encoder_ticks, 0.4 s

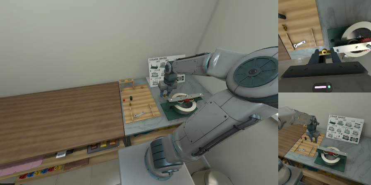R joints 98 21 85 123 -25 57 6, 395 -159 207, 1 0 -100, -10 -100 0, 39. Torso joints 534. Base. Head -14 46. Camera 2 130 697, 68 -17 -72, -25 -97 0
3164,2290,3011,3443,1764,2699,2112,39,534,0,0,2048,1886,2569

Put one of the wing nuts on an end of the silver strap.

3240,2357,3032,3437,1684,2726,1935,31,533,0,0,2048,1886,2568
